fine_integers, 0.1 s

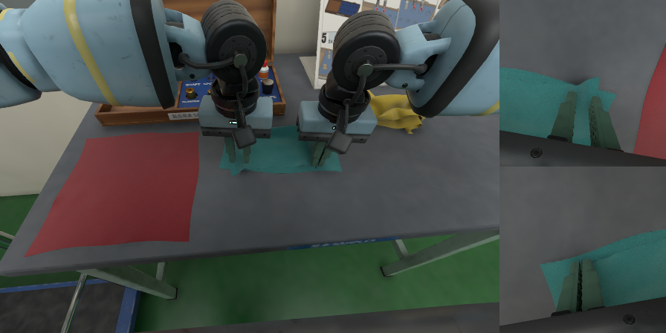R 486 -160 26, 0 0 -100, 12 99 0, 2. L 498 -3 36, 0 0 -100, 13 99 0, 17. Base. Head -4 53. Camera 231 -5 355, 60 -4 -80, -7 -100 0
48558,-16001,2641,-1922,-31347,-48,227,49803,-315,3568,-2043,-31319,59,1694,0,0,0,-691,9264

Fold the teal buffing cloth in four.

48534,-16189,3241,-1928,-31431,95,459,49803,-315,3368,-2043,-31318,56,1694,15,-2,1,-691,9260
